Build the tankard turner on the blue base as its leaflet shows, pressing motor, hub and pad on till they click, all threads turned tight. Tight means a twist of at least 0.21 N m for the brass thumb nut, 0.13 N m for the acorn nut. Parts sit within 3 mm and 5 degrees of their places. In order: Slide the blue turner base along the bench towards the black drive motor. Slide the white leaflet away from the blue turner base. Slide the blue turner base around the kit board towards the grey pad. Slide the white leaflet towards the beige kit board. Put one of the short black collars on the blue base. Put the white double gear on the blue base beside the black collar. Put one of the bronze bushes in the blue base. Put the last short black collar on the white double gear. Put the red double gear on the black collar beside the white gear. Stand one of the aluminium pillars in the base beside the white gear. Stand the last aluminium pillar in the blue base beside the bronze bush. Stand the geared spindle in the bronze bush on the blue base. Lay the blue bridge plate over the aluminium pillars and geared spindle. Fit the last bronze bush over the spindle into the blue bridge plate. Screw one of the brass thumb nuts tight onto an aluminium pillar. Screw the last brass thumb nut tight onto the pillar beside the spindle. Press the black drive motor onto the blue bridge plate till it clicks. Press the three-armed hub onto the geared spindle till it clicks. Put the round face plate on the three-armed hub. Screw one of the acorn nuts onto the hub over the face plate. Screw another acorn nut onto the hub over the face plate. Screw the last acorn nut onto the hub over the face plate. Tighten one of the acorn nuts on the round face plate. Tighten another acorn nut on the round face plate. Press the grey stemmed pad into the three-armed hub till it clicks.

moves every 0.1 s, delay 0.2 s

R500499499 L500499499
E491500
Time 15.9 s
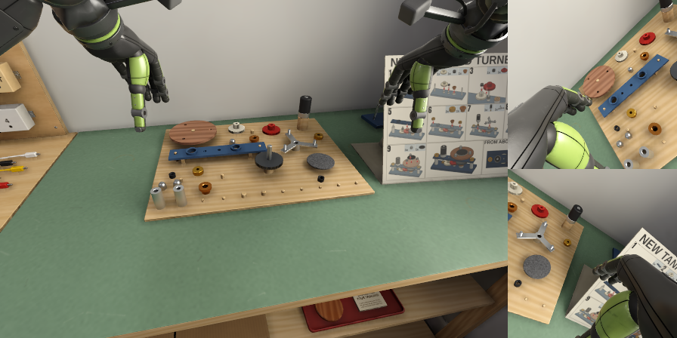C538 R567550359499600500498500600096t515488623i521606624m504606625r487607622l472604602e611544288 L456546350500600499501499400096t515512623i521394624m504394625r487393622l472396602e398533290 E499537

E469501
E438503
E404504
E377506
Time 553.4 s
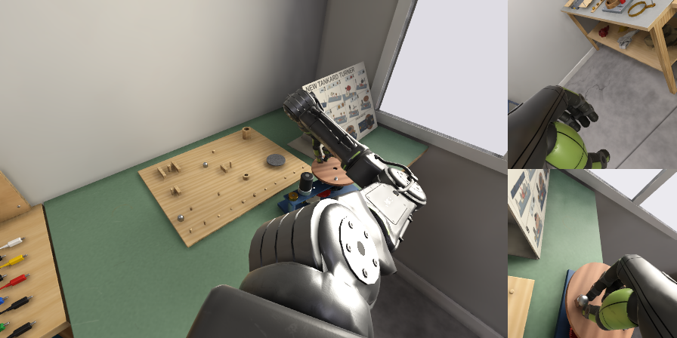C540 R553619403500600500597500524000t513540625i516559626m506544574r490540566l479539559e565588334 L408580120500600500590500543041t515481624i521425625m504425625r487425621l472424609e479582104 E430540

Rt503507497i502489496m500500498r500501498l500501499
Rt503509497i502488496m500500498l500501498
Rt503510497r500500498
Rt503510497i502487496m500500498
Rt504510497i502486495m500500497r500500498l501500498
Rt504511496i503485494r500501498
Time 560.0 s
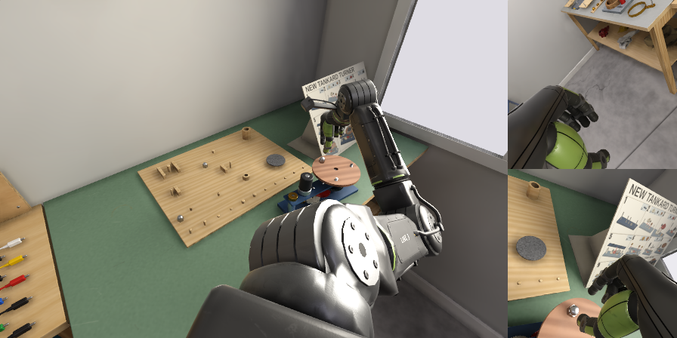C540 R553608405499600500501500600016t515525625i515571627m506543574r490540566l479539560e571598319 L409580120500600500590500543041t515481624i521425625m504425625r487425621l472424609e479582103 E430540

hold
hold
R499500500
R499503500
R499505500
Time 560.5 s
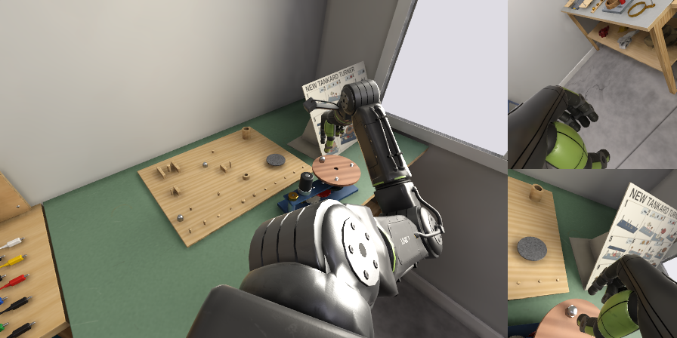C540 R553607405499600500500500600016t515525625i515571627m506543574r490540566l479539560e571598319 L409579120500600500590501543041t515481624i521425625m504425625r487425621l472424609e479582103 E430540

R499505500
R499505500
R499505500500500499500
R499505500
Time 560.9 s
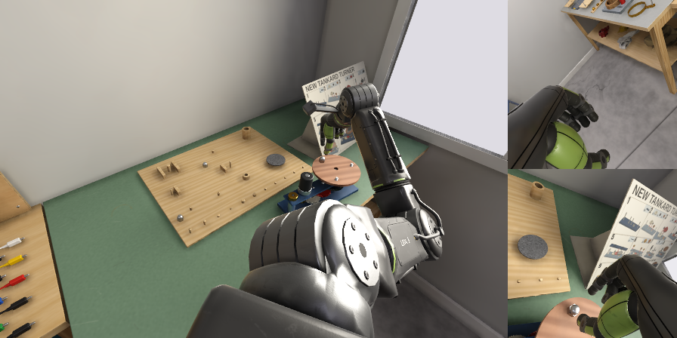C540 R553610405500600500500500600016t515525625i515571627m506543574r490540566l479539560e570599318 L409579120500600500590501543041t515481624i521425625m504425625r487425621l472424609e479582103 E430540

R498505500
R499505500
R499505500
R499505500
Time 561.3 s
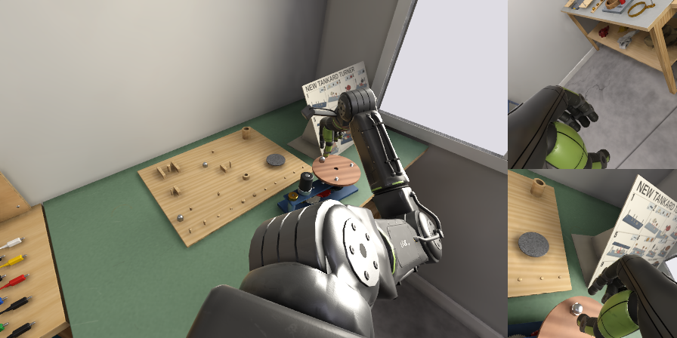C540 R553612405500600500500500600016t515525625i515571627m506543574r490540566l479539560e570600317 L409579120500600500590501543041t515481624i521425625m504425625r487425621l472424609e479582103 E430540

R499505500
R499505500
R499505500
R499505500
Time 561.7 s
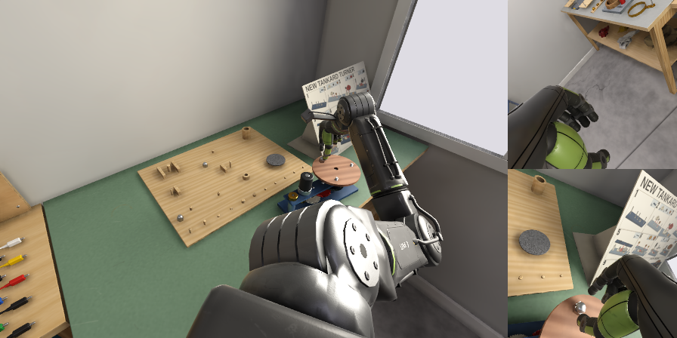C540 R553615405500600500500500600016t515525625i515571627m506543574r490540566l479539560e570601316 L409579120500600500590501543041t515481624i521425625m504425625r487425621l472424609e479582103 E430540

R499505500
R499505500
R499505500
R499505500
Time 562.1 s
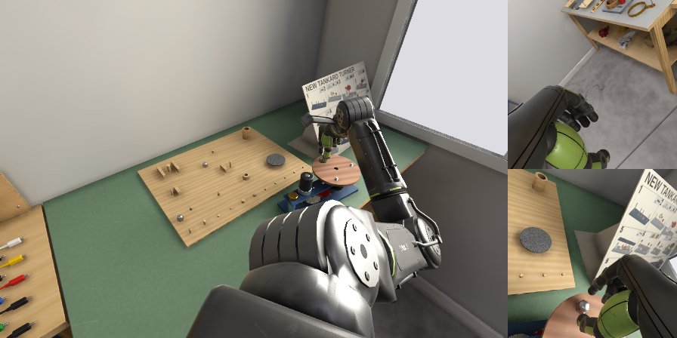C540 R553617405500600500500500600016t515525625i515571627m506543574r490540566l479539560e570602315 L409579120500600500590501543041t515481624i521425625m504425625r487425621l472424609e479582103 E430540

R499505500
R499505500
R499505500
R499504500
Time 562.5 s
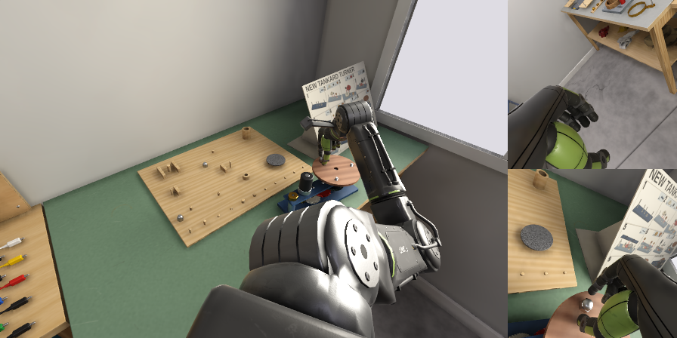C540 R553620404500600500500500600016t515525625i515571627m506543574r490540566l479539560e569603314 L409579120500600500590501543041t515481624i521425625m504425625r487425621l472424609e479582103 E430540

R499499500
Ri500499499
Ri500498499
hold
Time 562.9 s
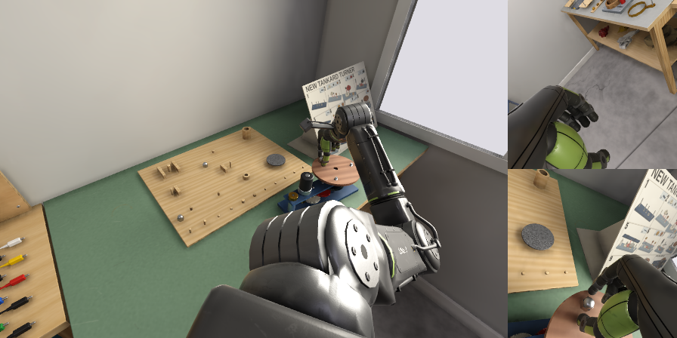C540 R553620405500600500500500600016t515526625i515570626m506543574r490540566l479539560e569604315 L409579120500600500590500543041t515481624i521425625m504425625r487425621l472424609e479582103 E430540

hold
Ri500501501
Rt500505500i500496501
Ri500495500
R499499501t500506500i500492500
Rt500505500i501490499
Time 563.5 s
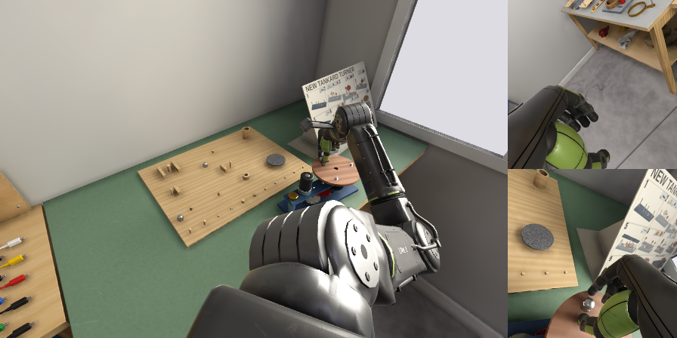C540 R553620405500600500500500600012t515529625i515568627m506543574r490540566l479539560e569604314 L409579120500600500590500543041t515481624i521425625m504425625r487425621l472424609e479582103 E430540

R499499500t500505500i501492500
Rt500505500i501492500
Rt500506498i501492497m500500499r500500499
Rt501512496i502485494m500500497r500500497l500500498
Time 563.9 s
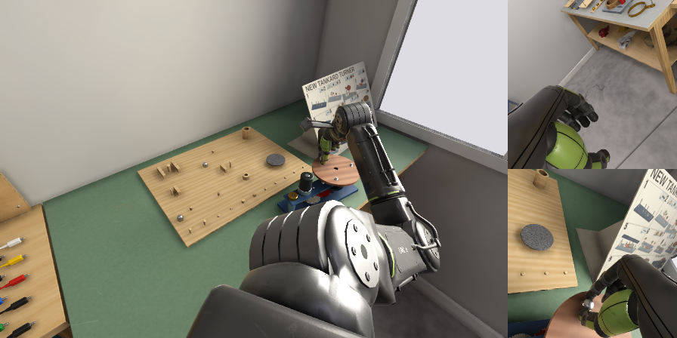C540 R553620405500600500500500600005t515532625i516561627m506543574r490540566l479539560e569603315 L409579120500600500590501543041t515481624i521425625m504425625r487425621l472424609e479582103 E430540

Rt502518493i503480491l501500497
Ri503482493m500500497r500500497
Rt502519493i503481493m500500497r500500497l501501497
Rm500500497r500500497
Rm500500497r500500497l500500498
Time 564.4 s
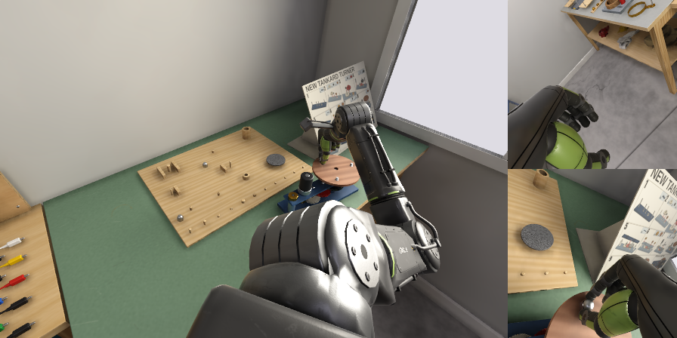C541 R553620405500600500500500600004t515533624i516559626m507543571r490540563l479539557e569603314 L409579120500600500590501543041t515481624i521425625m504425625r487425621l472424609e479582103 E430540

Rt502518494m500500497r500500497l500500498
hold
R499499500500501500500t502522492i504477491m500500497r500501498l500501498
R499499500500506500500t504533485i507467483m500500497
R499499500500511500500t504536483i507464481
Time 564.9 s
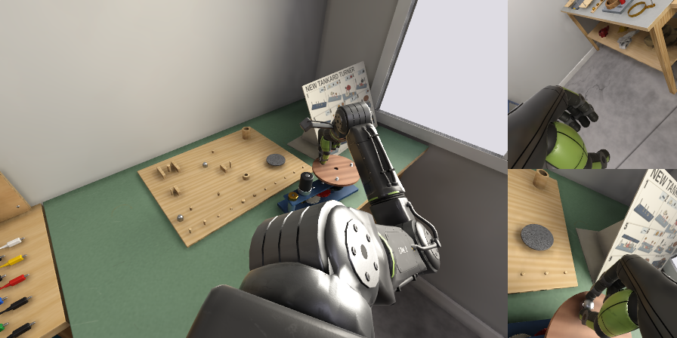C540 R553620405500600500500500600004t515533624i516559626m507544567r491540559l479540553e569604314 L409579120500600500590501543041t515481624i521425625m504425625r487425621l472424609e479582103 E430540

R499499500500513500500t504537482i504464480m500501498r499501499l500501499
R499499500500514500500
R499499500500514500500t507537482i507465480m500501499r499501499l500501499
R499499500500513500500
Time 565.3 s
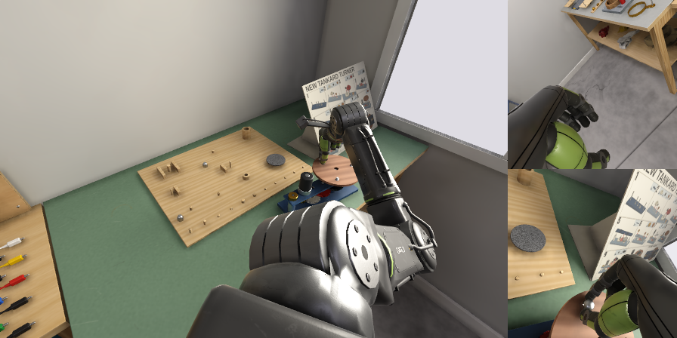C541 R553620405500600500516500599003t513533624i516558626m507544564r490541558l479541552e568605315 L409579120500600500590500543041t515481624i521425625m504425625r487425621l472424609e479582103 E430540

R499499500499508499500
Rt511537482i507465481m500500499r500501499
hold
R500500500500500500500
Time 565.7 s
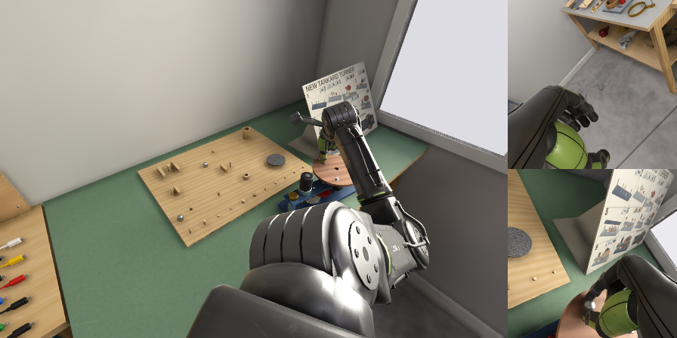C541 R553620405500600500531500595003t510533624i516558626m507545563r490541557l478542552e566605317 L409579120500600500590501543041t515481624i521425625m504425625r487425621l472424609e479582103 E430540

hold
Rt512537482r500501499
R499499499500501500500
R499499499500506500500
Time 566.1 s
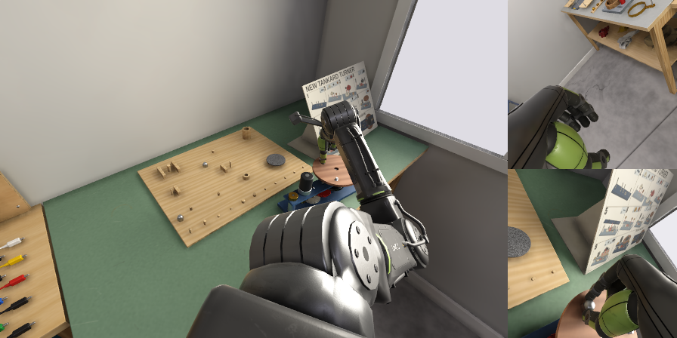C541 R553620405500600500531500595003t511533624i516558626m507545563r490542556l478542551e566605317 L409579120500600500590501543041t515481624i521425625m504425625r487425621l472424609e479582103 E430540

R499500499500511500500
R499500499500514500500t513537482i507466481
R499499499499513500500
R499499499499508500500
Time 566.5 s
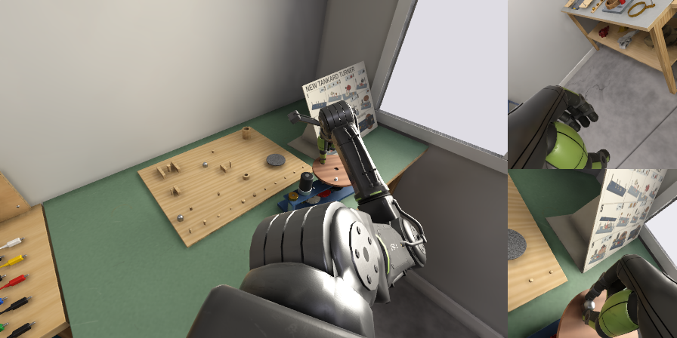C541 R553620405500600500541500591003t510534624i516558626m507545562r490543556l478542551e565606318 L409579120500600500590501543041t515481624i521425625m504425625r487425621l472424609e479582103 E430540

R499500499
R499500499500501499500t517536482
hold
hold
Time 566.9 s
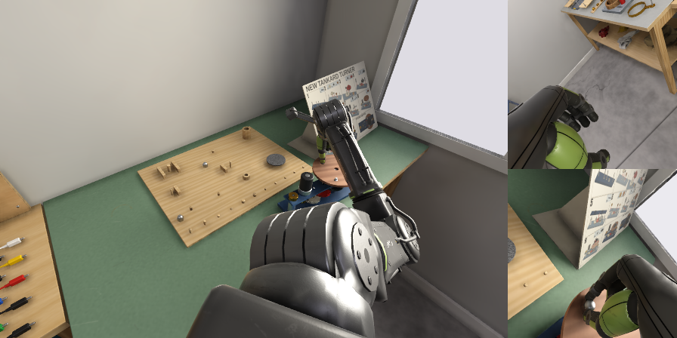C541 R553620405500600500549500587002t509534624i516558626m507545562r490543556l478542551e564606319 L409579120500600500590501543041t515481624i521425625m504425625r487425621l472424609e480582103 E430540

R499500499499507500500
R499500499499513500500
R499500498500511500500t518537481
R499500498
